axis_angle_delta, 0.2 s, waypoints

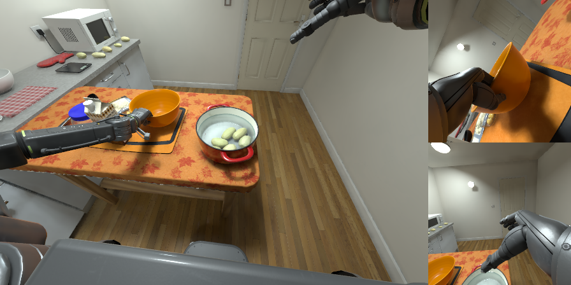R 445 -106 503, 50 65 -57, 86 -36 35, 81, tips 13 -10 103, 18 89 104, 3 90 105, -11 90 102, -24 88 86. L 594 364 97, 44 20 -87, -89 16 -41, 0, tips 14 -38 102, 19 -47 105, 3 -46 103, -10 -47 102, -23 -51 91. Camera 130 9 550, 63 7 -77, 11 -99 0

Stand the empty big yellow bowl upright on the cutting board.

right position: 0.0 0.0 0.0; rotation: 0.49 -0.86 0.13 0.1
left position: 0.0 -0.1 -0.2; rotation: 0.72 -0.68 -0.13 0.1; thumb: 0.5 -3.2 -2.4; index: -0.2 2.0 -1.0; middle: 0.2 1.2 -0.7; ring: 0.0 0.3 -0.2; little: 0.1 0.2 0.0
